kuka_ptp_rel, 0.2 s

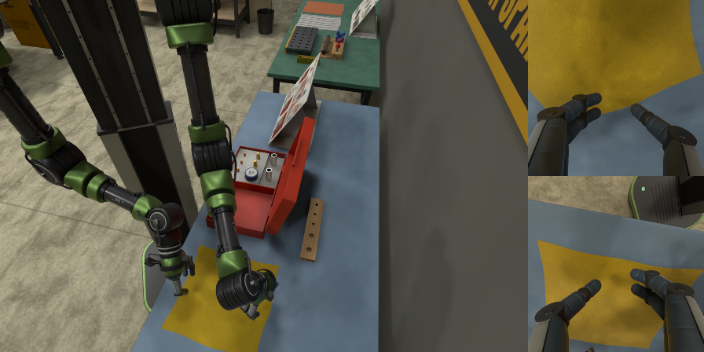R joints -49 -1 84 -40 -64 -100, 408 62 47, 7 11 -99, -96 29 -4, 40, tips 0 -29 145, 12 28 147, -12 28 147. L joints -3 20 59 -34 -100 -58, 537 258 48, 0 0 -100, -48 88 0, 40, tips 0 29 145, 12 -28 147, -12 -28 147. Torso joints 835. Base. Camera 854 171 947, -65 20 -74, 29 96 0

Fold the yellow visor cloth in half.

R: PTP_REL {A1 -0.37, A2 1.84, A3 -4.13, A4 -0.64, A5 -0.68, A6 1.75}
R: GRIP(39.9)
L: PTP_REL {A1 -0.08, A2 0.83, A3 -3.58, A4 0.15, A5 2.13, A6 2.06}
